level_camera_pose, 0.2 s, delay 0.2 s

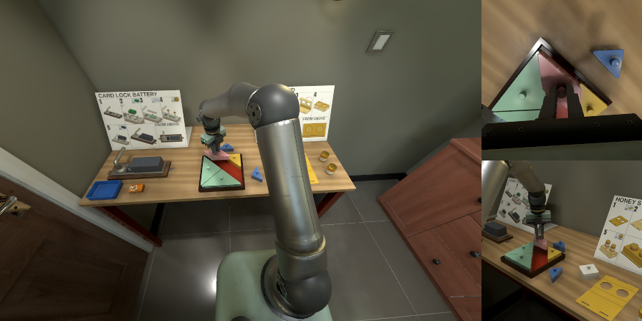R -120 560 550, 0 100 0, 63 0 77, 14. Camera 650, 0 75 66, 100 0 0
R470640388500600500563500577014

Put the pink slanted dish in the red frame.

R470647388500600500563500578000
